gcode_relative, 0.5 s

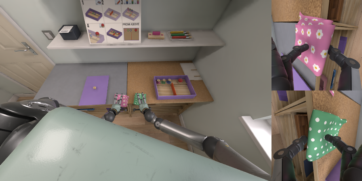R 468 102 11, 59 48 -65, 62 25 74, 38, tips 0 -30 145, 23 102 129, 0 26 147, -23 102 129. L 405 274 9, 75 6 -66, -63 -23 -74, 38, tips 0 30 145, 23 -98 133, 0 -26 147, -23 -103 129. Base. Head 19 57. Camera 119 24 799, 51 17 -84, 32 -95 0

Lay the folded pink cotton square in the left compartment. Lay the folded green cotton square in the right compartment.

T1 G91 G1 X-5.0 Y-1.8 Z-0.7 A0.0 B0.0 C0.0 S19.3
T1 M100 (thumb) 0.0 8.5 0.0
T1 M100 (middle) 0.0 -7.2 0.0
T2 G91 G1 X-5.3 Y-3.1 Z-0.3 A0.0 B0.0 C0.0 S17.5
T2 M100 (thumb) 0.0 -7.8 0.0
T2 M100 (middle) 0.0 9.7 0.0
